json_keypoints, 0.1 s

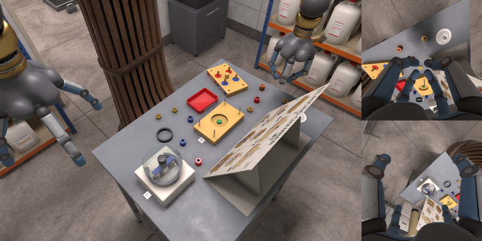R 412 -626 373, 0 0 -100, 10 99 0, 195, tips 0 -110 179, 109 0 179, 0 109 179, -109 0 179. L 673 114 157, -3 -8 -100, 96 27 -5, 26, tips 0 22 179, 23 0 179, 0 -23 179, -23 1 179. Base. Camera 868 -686 816, -43 46 -78, 76 65 -5
{"right": {"points": [411.8, -626.3, 493.4, 400.8, -733.5, 373.4, 422.8, -519.2, 373.4], "thumb": [0.0, -109.6, 178.9], "index": [109.4, 0.0, 179.0], "middle": [0.0, 109.4, 179.0], "ring": [-109.4, 0.0, 179.0]}, "left": {"points": [676.6, 124.1, 276.6, 695.1, 120.6, 156.0, 651.3, 108.4, 158.2], "thumb": [0.0, 22.2, 178.6], "index": [22.9, 0.4, 179.2], "middle": [-0.1, -22.9, 179.3], "ring": [-22.5, 0.5, 179.0]}, "base": [0.0, 0.0, 0.000]}

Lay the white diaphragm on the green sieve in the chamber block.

{"right": {"points": [412.5, -627.3, 492.7, 401.4, -734.4, 372.7, 423.4, -520.1, 372.7]}, "left": {"points": [731.4, 129.9, 269.8, 749.1, 130.0, 149.0, 708.2, 110.9, 151.5], "thumb": [0.0, 22.7, 178.9], "index": [22.3, 0.4, 179.0], "middle": [-0.1, -22.8, 179.3], "ring": [-22.2, 0.5, 178.8]}, "base": [0.0, 0.2, 0.001]}
